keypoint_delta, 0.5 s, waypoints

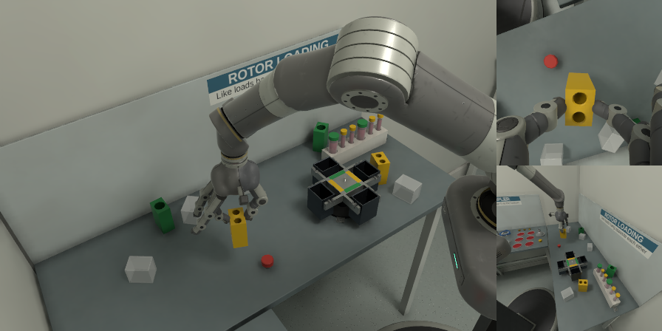R -80 800 745, -5 100 -1, -98 -5 -17, 32, tips 0 -29 176, 30 105 172, 0 27 178, -30 97 175. Base. Camera 980, -4 65 76, 100 6 0

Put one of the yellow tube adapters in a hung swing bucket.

R627467581487499503521502491t500515495i500503498m500478493r500498500 B500500500
